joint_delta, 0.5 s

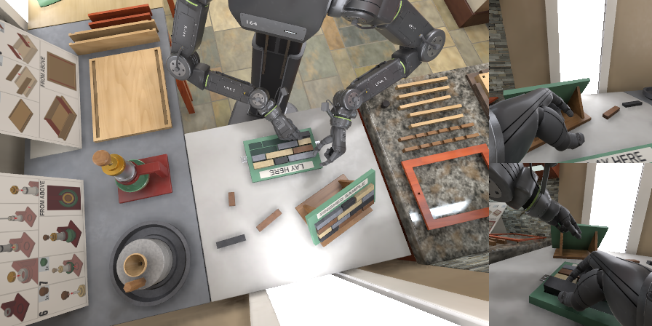R joints 27 19 -88 105 -23 -29 98, 299 179 31, -9 70 -71, 83 44 33, 10, tips 13 23 104, 13 53 105, 6 38 52, -9 36 47, -18 35 43. L joints -34 54 -8 137 -25 -44 119, 400 255 116, 57 -44 -69, -76 -60 -25, 19, tips 13 -17 105, 13 -61 105, 5 -37 62, -8 -34 56, -18 -33 50. Torso joints 843. Base. Camera 718 96 938, -27 -8 -96, -29 96 0

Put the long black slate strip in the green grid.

R494503505493495521507490t500512497i502489497m500500501r500500500l500500500 L920376265318703377302501t500500500i500499500m500500500r500500500l500500500 T501 B500500500
